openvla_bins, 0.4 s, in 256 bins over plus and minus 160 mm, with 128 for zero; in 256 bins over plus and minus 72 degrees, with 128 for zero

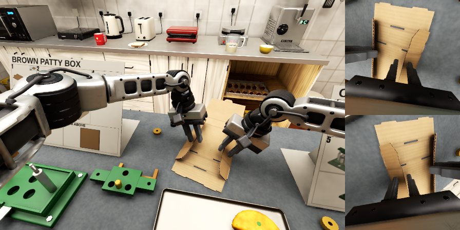R 172 112 507, -32 64 70, -83 -54 12, 24. L 77 79 543, 31 84 45, -84 2 55, 24. Base. Camera 431, 0 -79 -61

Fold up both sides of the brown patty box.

136 123 119 124 131 124 54 121 119 126 130 125 133 53 128 128 128
